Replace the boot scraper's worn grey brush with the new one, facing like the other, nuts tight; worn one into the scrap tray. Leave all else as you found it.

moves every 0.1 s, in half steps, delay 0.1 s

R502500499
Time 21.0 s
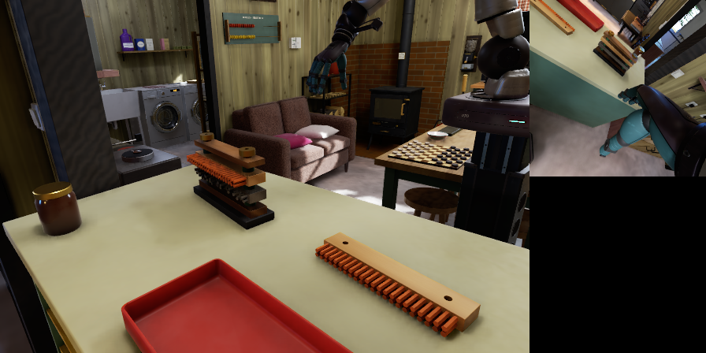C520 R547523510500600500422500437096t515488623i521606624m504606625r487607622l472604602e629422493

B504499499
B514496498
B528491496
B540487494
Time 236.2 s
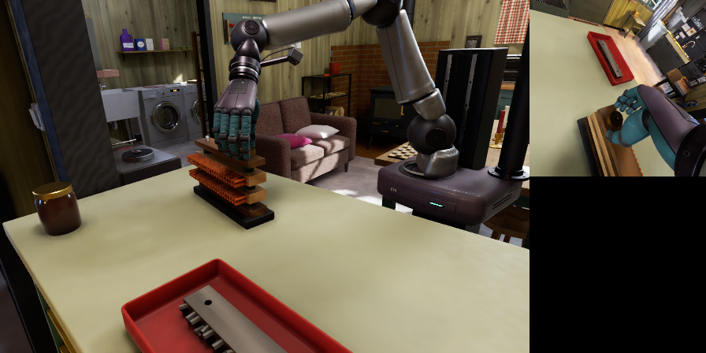C520 R487540411500600500479500402047t514515625i521577625m504577625r488578622l472579609e568471474

hold
Rt500501500
hold
R503498501t500504500i500497500m500496500r500496500l500497500
Rt500512500i500488500m500488500r500488500l500488500
Rt500512500r500488500
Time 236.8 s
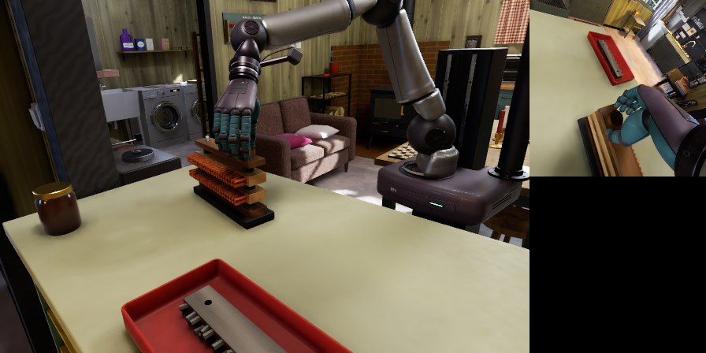C520 R487540411500600500479500402037t515520624i521573625m504572626r488573622l472575609e568471474

Rt501507499i500497499m500498499r500494500l501494500
Rt502520494i500492497m500496498r500496500l501497500
Rt504533487i499484494m500492496
Rt504538483i499480493m500489496l500498500
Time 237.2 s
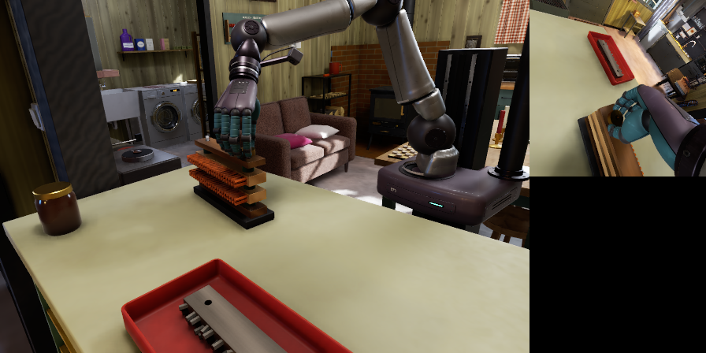C520 R487540411500600501479501402025t515527624i521568625m504567625r488565622l473567609e569471474

R502496499498514501500i499479493
R502496499498532501500t505536484i499478493m501489497r500499500l500498500
R503496496500554500500t505534486i499479494
R503496496500572500500t505531488i499481494m501490497
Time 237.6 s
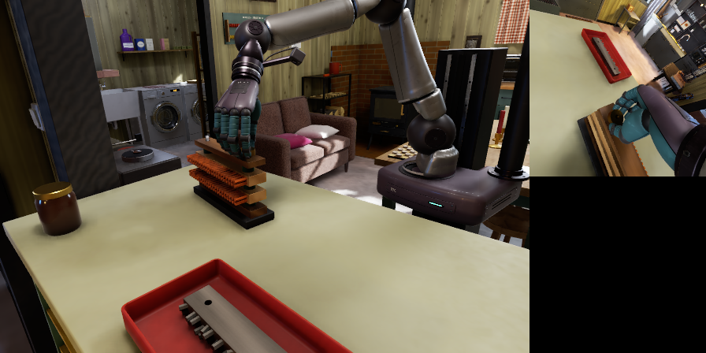C520 R487540411500600500464500407024t514528624i521567625m504567625r488563622l473565609e573469472

R503496496500584500500t504527490i499485496m500491497
R501498497499588503500t505523492i499488496m500493497
R501498497499590503500t505519494i499490497m500494498
R499498498501590502500t505517495
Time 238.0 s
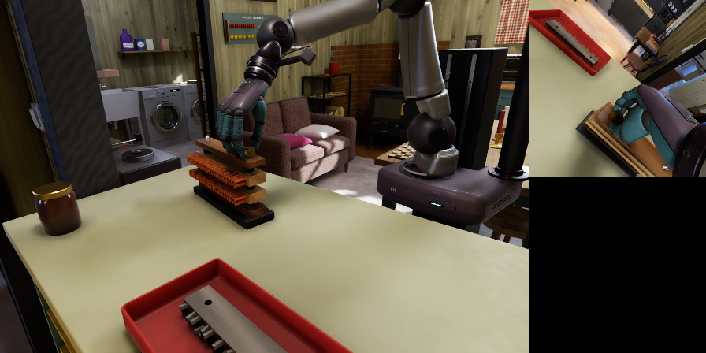C520 R487540411500600500424500435025t513527624i522567625m504567625r488563622l473565609e584465466

R499498498500590500500i499491498m500494498
R500498500500590500500t506517496
R498498501501590502500t507518495
R497496504501590502500t507519494i499491497m500491497
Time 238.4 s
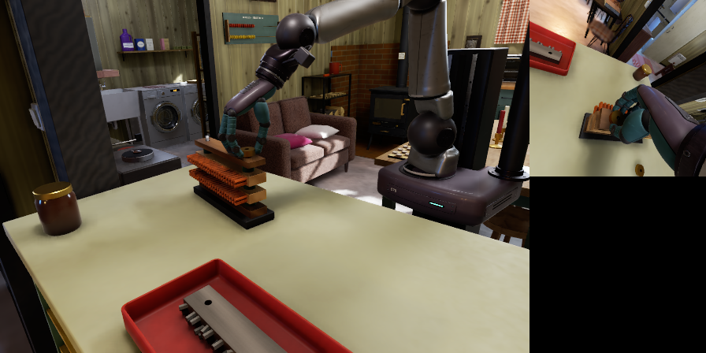C520 R487540410501600500402501482024t513528624i522566625m504569625r488563622l473565609e588464460

R498496505501592502500
R498496505499592503500t507519494
R499496507501582502500t507520493i499490497
R499496507501570502500t508521493m500490496e464514466
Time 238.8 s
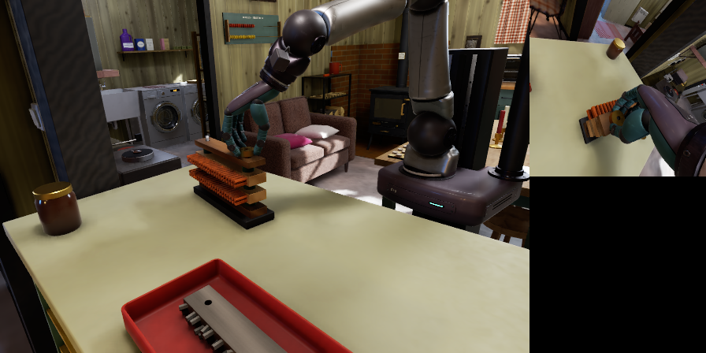C520 R487540409500600500405500532023t512529623i522565625m504569625r488563622l473565609e585466453

R502496508500548500500
R502496508t512521494m500488496
R503496510500512500500
Rt514520494i498493498
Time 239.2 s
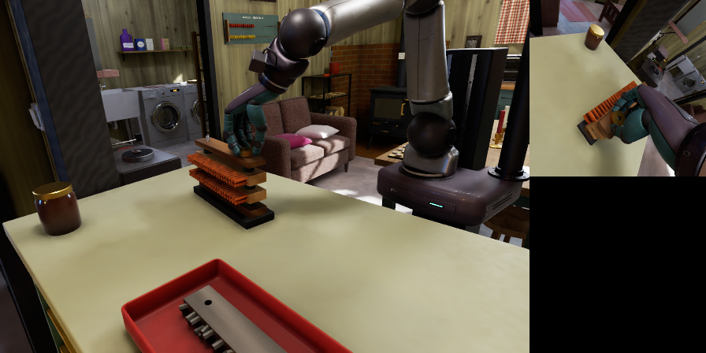C520 R487540409500600500413500550023t510529623i522564624m504570625r488563622l473565609e581467450

Rt514519494m500489496
Rt514518494i498494498
Rt508511497i499496499m500493498
R502496508t500502500i500499500m500499500
Rt499498500i500502500m500502500r500502500l500502500
R502496508t499497500i500504500m500504500r500504500l500504500
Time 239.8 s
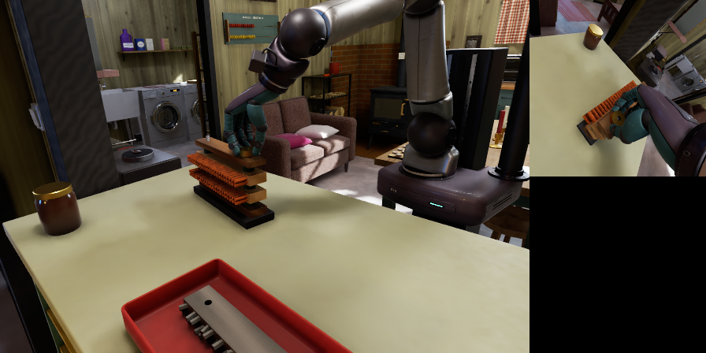C520 R487540410499600500414499551025t511527624i523565625m505571626r488563622l473565609e581467450

R501494506t500491500i499508500m500507500r500512500l500511500
R503484505t502487500i499512500m500508500r500514500l500513500
R500476504499496498500t504491500i498511500m500504499l500511500
R501470511499490498500i499505500
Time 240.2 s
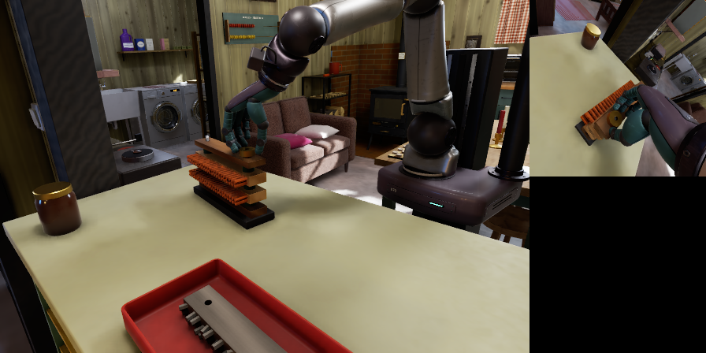C520 R487538411499600500414499552045t512517624i522576625m505578626r488576622l473577610e582467451

R500470522500480500500t502500500
R499472536500470500500
R498478543500460500500
R496484548499456498500
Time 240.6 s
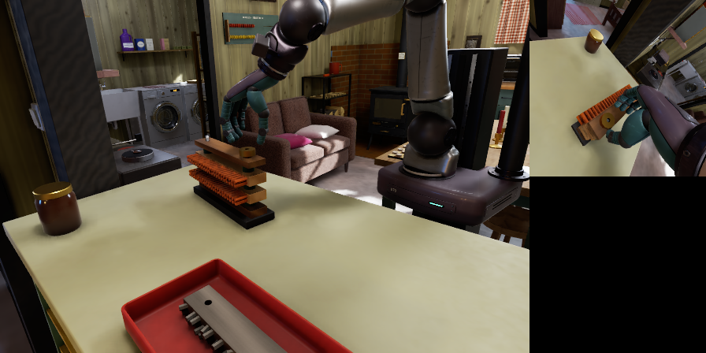C520 R486533414500600500408500540048t514515624i521578625m505578625r488579622l473581610e586465455

R497488550498454501500
R497492550498454501500
R497494550498454501500
R497496550500454500500
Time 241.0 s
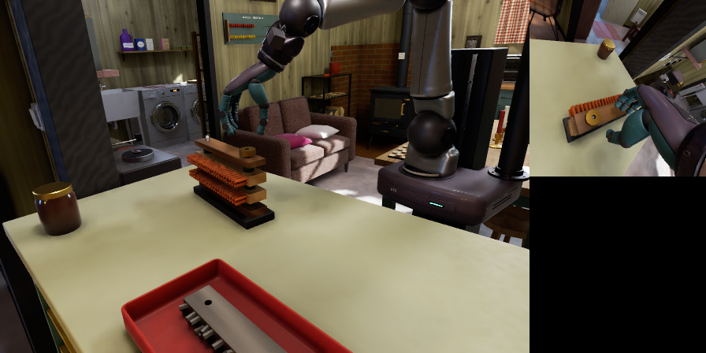C520 R486532422500600500401500514048t514515624i521578625m505578625r488579622l473581610e592463461

R498496552500454500500
R498498552500454500500
R498498552500454500500
R497500550501454502500
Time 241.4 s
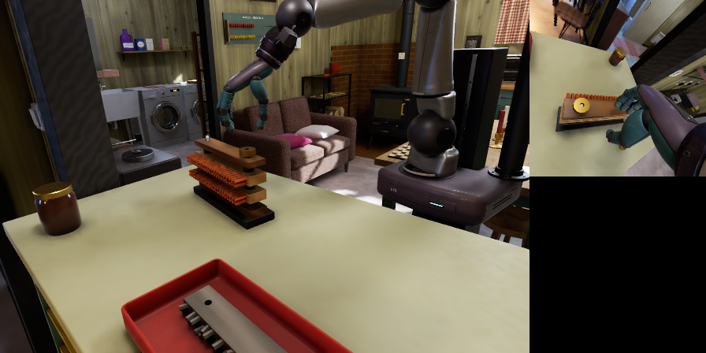C520 R485531431501600500401501487048t514515624i521578625m505578625r488579622l473581610e595463463

R497502550501454502500
R497504550501452502500
R496506551500452500500
R496508551500452500500
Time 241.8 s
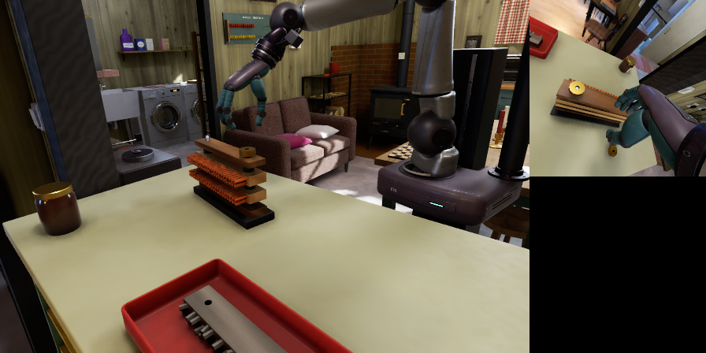C520 R485532439500600500408500460048t514515624i521578625m505578625r488579622l473581610e594463465

R497510550498454501500
R497512550500454500500
R497514550500454500500
R497518550500452500500
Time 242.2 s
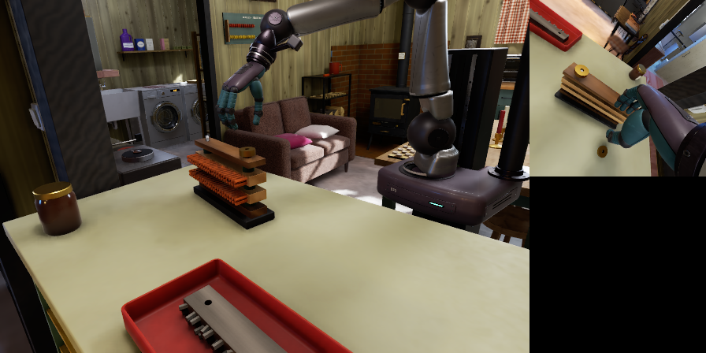C520 R484534448500600500423500437048t514515624i521578625m505578625r488579622l473581610e588464468

R497524550498452501500
R499530549498452501500
R499538549500454500500
R499548549500454500500
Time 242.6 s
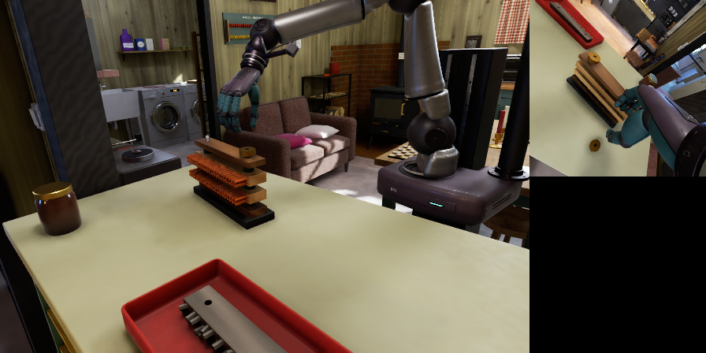C520 R483538456500600500443500418048t514515624i521578625m505578625r488579622l473581610e580466472

R496560548500454500500
R496578548500456500500
R498592543500460500500
R500600533500470500500
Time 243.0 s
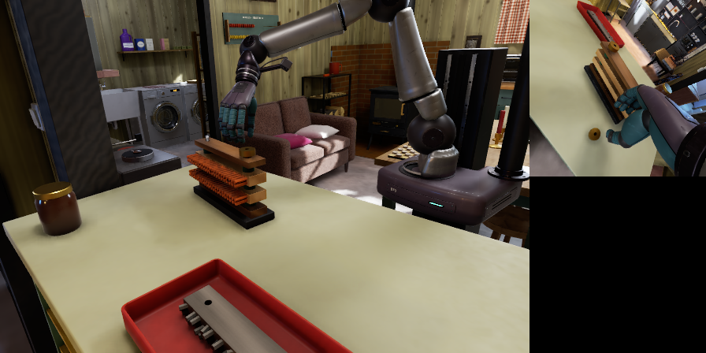C520 R483549464500600500467500405048t514515624i521578625m505578625r488579622l473581610e569471479

R501594521500480500500
R503576510
R502552504
R503532501
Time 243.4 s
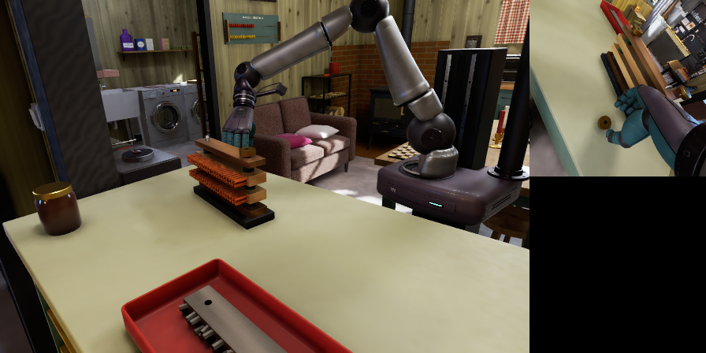C520 R483565468500600500479500402048t514515624i521578625m505578625r488579622l473581610e562475482

R503518501
hold
hold
hold
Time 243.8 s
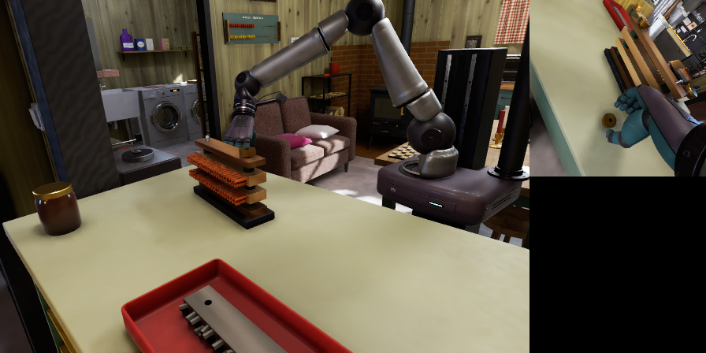C520 R483568468500600500479500402048t514515624i521578625m505578625r488579622l473581610e561476483

R503512501t501501500i500499500m499499500r500499500l500499500
R501524502t501505500i500498500
R501534502500498500500t501500500i500500501m500501500
R500534500t501506500i500497500m500499500
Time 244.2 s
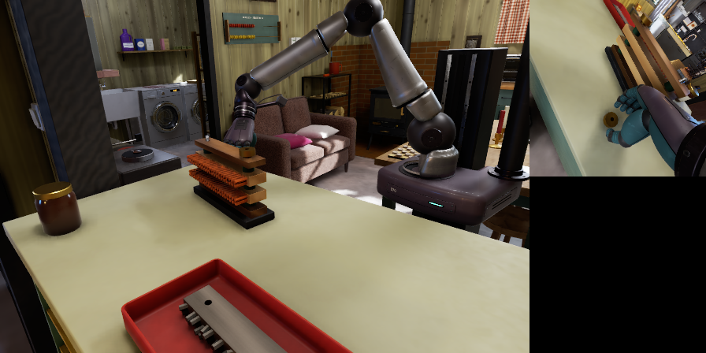C520 R482572468500600500479500402044t515518624i521577625m504578625r488578622l472580610e560477483

R502524499t500499500i500499500
R502512499
Ri500501500
hold
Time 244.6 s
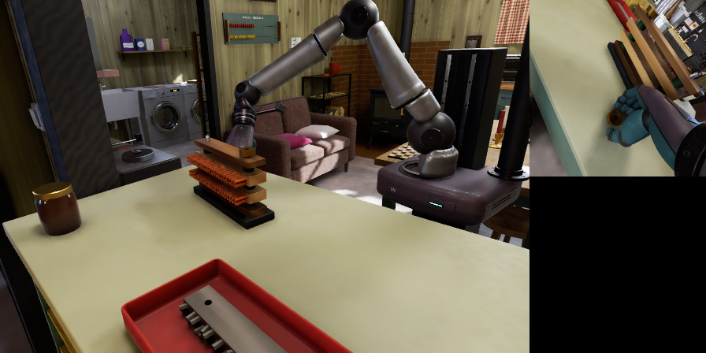C520 R482575468500600500480500402044t515517624i521576625m504577625r488578622l472580610e559478484

hold
Rt500511500i500488500m500489500r500488500l500490500
hold
Rt500507500i500493500m500493500r500492500l500494499
Rt500503499m500501500r500496499l500496500
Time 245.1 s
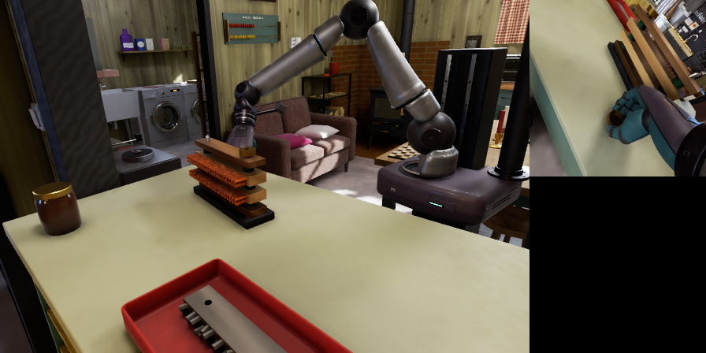C520 R482575468500600500480500402028t515525624i521568626m504567625r488567622l472571609e559478484

Rt501510497i500496498m500501499l500497500
Rt502517495i499491497m500498499r500499500
R503496501
R503490501t502515496i499488497m500496499r500499500l500498500
